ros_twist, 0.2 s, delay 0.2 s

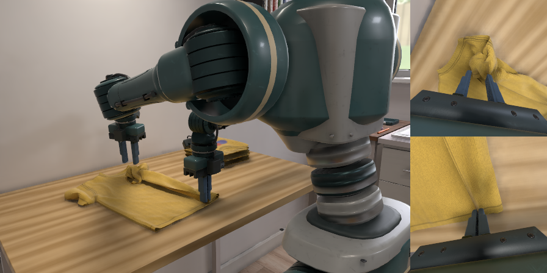R 317 34 822, 0 0 -100, 11 -99 0, 2. L 626 91 871, 5 -7 -100, -91 -42 -1, 33. Base. Camera -305 561 1186, 74 -63 -23, -65 -76 -2

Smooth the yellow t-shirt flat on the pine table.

right_twist: {linear: {x: 0.000, y: 0.000, z: 0.000}, angular: {x: 0.00, y: 0.00, z: 0.00}}
right_gripper: {position: 0.004}
left_twist: {linear: {x: -0.015, y: 0.016, z: 0.032}, angular: {x: 0.00, y: 0.00, z: 0.00}}
left_gripper: {position: 0.033}
cmd_vel: {linear: {x: 0.000, y: 0.000}, angular: {z: 0.00}}
